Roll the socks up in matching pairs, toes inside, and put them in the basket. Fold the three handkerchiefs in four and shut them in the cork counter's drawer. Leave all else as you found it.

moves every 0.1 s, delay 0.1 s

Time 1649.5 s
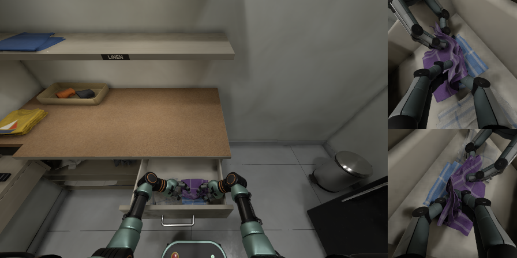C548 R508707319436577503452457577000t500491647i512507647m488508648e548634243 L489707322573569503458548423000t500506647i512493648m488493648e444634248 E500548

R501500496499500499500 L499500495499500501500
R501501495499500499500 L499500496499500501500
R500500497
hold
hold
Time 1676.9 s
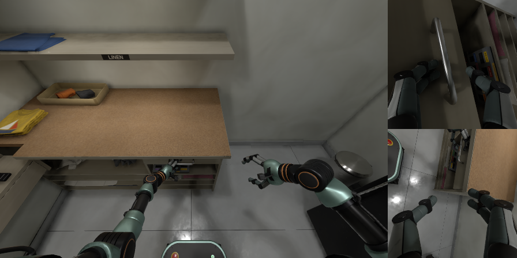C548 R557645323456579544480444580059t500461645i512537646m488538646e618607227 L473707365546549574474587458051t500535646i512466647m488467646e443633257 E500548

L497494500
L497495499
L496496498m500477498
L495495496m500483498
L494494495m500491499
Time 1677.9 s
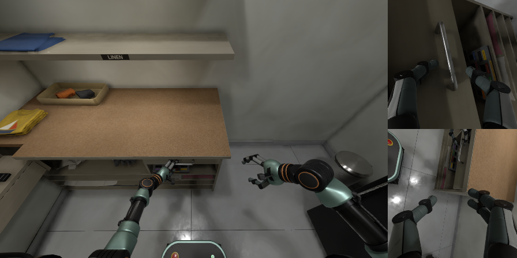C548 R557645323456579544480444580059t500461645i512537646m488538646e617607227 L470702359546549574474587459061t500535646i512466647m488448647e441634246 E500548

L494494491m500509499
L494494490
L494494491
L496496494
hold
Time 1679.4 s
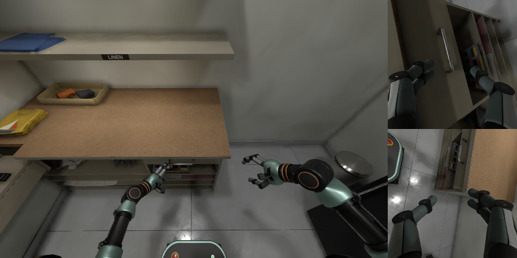C548 R557645323456579544480444580059t500461645i512537646m488538646e617607227 L460693343546553571471585456069t500544646i512458647m488457647e433634227 E500548

L489489483498501501500
L490489484498501501500
L491486486497501500500
L490481487495500500500
L490479488494499500500
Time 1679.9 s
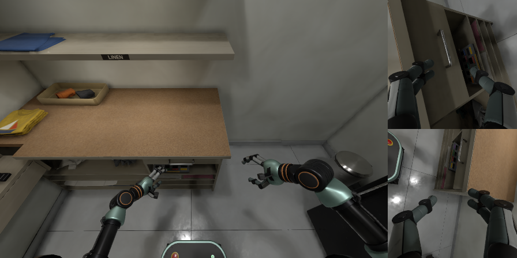C548 R557645323456579544480444580059t500461645i512537646m488538646e617607227 L455687336547556568469583453069t500544646i512457647m488457647e427632220 E500548

L490478488494499501500
L491479488495500501500
L491478488494500501500
L490479488494500500500
L490479488494499500500
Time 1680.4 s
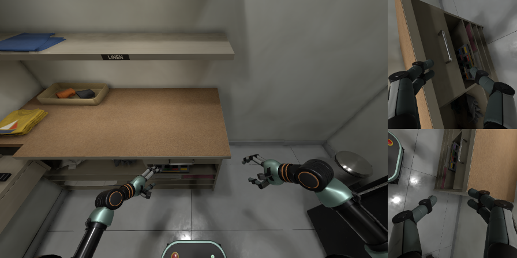C548 R557645323456579544480444580059t500461645i512537646m488538646e617607227 L450676330545564562468576444069t500544646i512457647m488457647e418629215 E500548

L491479488494499500500
L492480489495500501500
L494487493497500501500
L497495497499500500500
hold
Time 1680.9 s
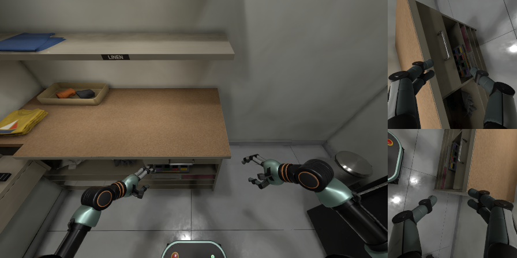C548 R557645323456579544480444580059t500461645i512537646m488538646e618607227 L446668325544570557468571437069t500544646i512457647m488457647e406624214 E500548

hold
hold
hold
hold
hold
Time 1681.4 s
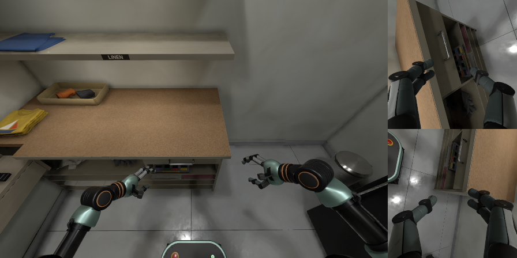C548 R557645323456579544480444580059t500461645i512537646m488538646e617607227 L446668325544570557468571437069t500544646i512457647m488457647e406624213 E500548

hold
hold
hold
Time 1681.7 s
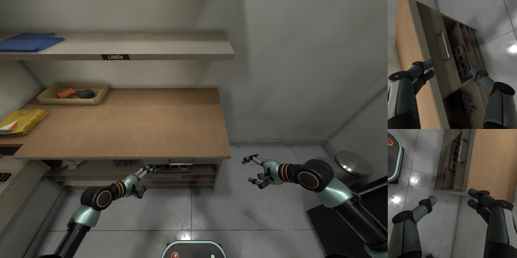C548 R557645323456579544480444580059t500461645i512537646m488538646e617607227 L446668325544570557468571437069t500544646i512457647m488457647e406624213 E500548

hold
hold
hold
hold
L500499499
done
